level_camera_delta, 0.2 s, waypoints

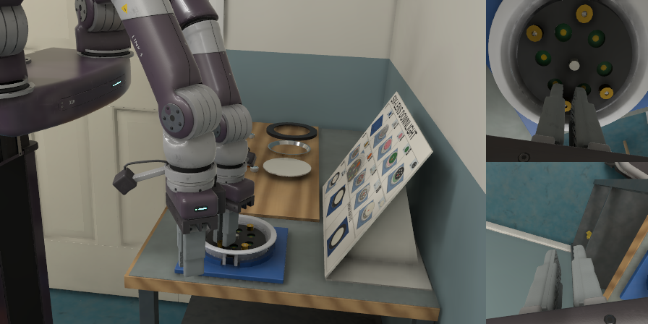R -60 416 673, 1 100 0, -36 0 93, 17. L -17 502 908, -1 100 0, 79 1 -62, 12. Base. Camera 553, 1 36 93, 100 -4 0

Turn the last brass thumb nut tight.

L503500497499559500495 B500500500
